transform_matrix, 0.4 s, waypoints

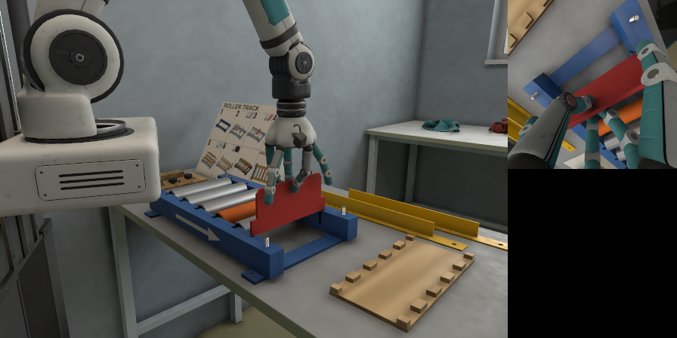R 433 127 142, 1 1 -100, -42 91 1, 3, tips 0 -8 146, 89 -29 145, 6 8 147, -6 8 147, -89 -29 145. Base. Camera 167 -577 378, 25 93 -26, 97 -26 -2
matrix: -0.907 -0.422 0.008 0.433 -0.422 0.907 0.011 0.127 -0.012 0.007 -1.000 0.142; gripper: 0.003; thumb: 0.000 -0.008 0.146; index: 0.089 -0.029 0.145; middle: 0.006 0.008 0.147; ring: -0.006 0.008 0.147; little: -0.089 -0.029 0.145
base: 0.000 0.000 0.000

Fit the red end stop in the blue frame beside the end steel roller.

matrix: -0.907 -0.422 0.009 0.433 -0.422 0.907 0.011 0.127 -0.013 0.007 -1.000 0.114; gripper: 0.000; thumb: 0.002 0.007 0.136; middle: -0.004 -0.001 0.139; ring: 0.008 -0.009 0.133; little: -0.090 -0.029 0.145
